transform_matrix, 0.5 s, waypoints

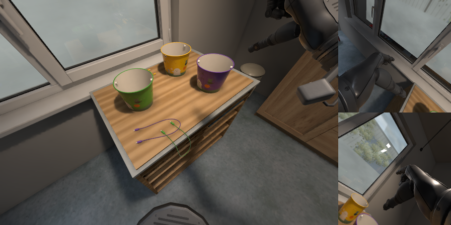R 571 -119 373, 81 43 -39, 26 32 91, 72, tips 15 -12 123, 15 105 124, 6 44 74, -10 40 66, -21 39 59. L 284 430 403, 81 17 -57, 23 -97 4, 96, tips 15 12 123, 21 -106 124, 4 -106 125, -13 -107 122, -28 -104 102. Base. Head 9 34. Camera 226 13 461, 61 12 -78, 14 -99 -4
right matrix: -0.517 0.262 0.815 0.571 0.844 0.318 0.433 -0.119 -0.146 0.911 -0.386 0.373; gripper: 0.072; thumb: 0.015 -0.012 0.123; index: 0.015 0.105 0.124; middle: 0.006 0.044 0.074; ring: -0.010 0.040 0.066; little: -0.021 0.039 0.059
left matrix: 0.546 0.227 0.806 0.284 0.160 -0.973 0.166 0.430 0.822 0.038 -0.568 0.403; gripper: 0.096; thumb: 0.015 0.012 0.123; index: 0.021 -0.106 0.124; middle: 0.004 -0.106 0.125; ring: -0.013 -0.107 0.122; little: -0.028 -0.104 0.102
base: 0.000 0.000 0.000
head: 0.149 0.601

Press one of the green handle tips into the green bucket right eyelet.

right matrix: -0.231 0.860 0.455 0.576 0.845 -0.054 0.532 -0.155 0.483 0.507 -0.714 0.273; index: 0.015 0.106 0.124; ring: -0.010 0.040 0.067
left matrix: 0.546 0.227 0.806 0.284 0.160 -0.973 0.166 0.431 0.822 0.039 -0.568 0.403
